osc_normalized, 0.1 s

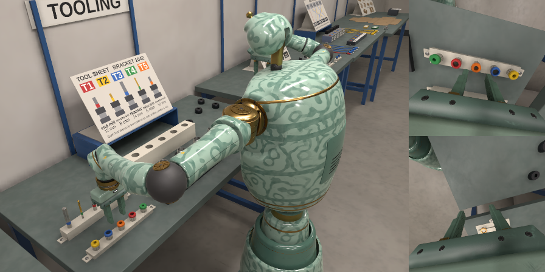R 370 -459 1069, 1 1 -100, 100 -5 1, 54. L 360 518 890, 0 0 -100, 1 100 0, 38. Base. Camera -358 976 1602, 53 -69 -48, -80 -59 -4

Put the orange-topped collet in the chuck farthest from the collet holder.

[0.000, 0.000, 0.000, 0.000, 0.000, 0.000, 0.01, -0.005, -0.003, -0.013, 0.000, 0.000, 0.000, 0.31, 0.000, 0.000, 0.000]
